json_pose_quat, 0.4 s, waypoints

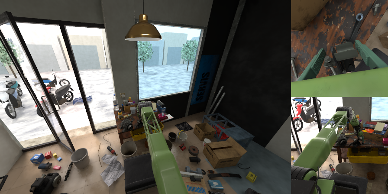R 1162 -244 56, 19 -22 -96, -76 -65 0, 91. Base. Camera 26 161 1019, 84 -34 -43, -37 -93 0
{"arm": {"position": [1.162, -0.244, 0.056], "rotation": [0.063, 0.899, -0.413, 0.134], "gripper": 0.091}, "base": [0.000, 0.000, 0.000]}

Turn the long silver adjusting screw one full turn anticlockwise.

{"arm": {"position": [1.162, -0.244, 0.061], "rotation": [0.061, 0.898, -0.413, 0.135], "gripper": 0.092}}
